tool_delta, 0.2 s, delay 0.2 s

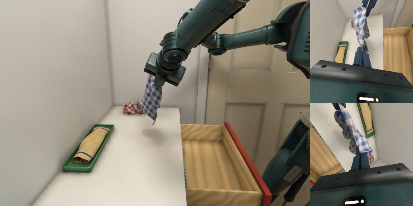R 27 133 811, -53 85 6, -83 -53 15, 4. L 11 161 687, -19 61 77, 91 41 -11, 2. Base. Camera 1208, 0 32 95, 100 0 0

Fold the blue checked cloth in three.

R500500500500500500502 L495499491500498499498 B500500500
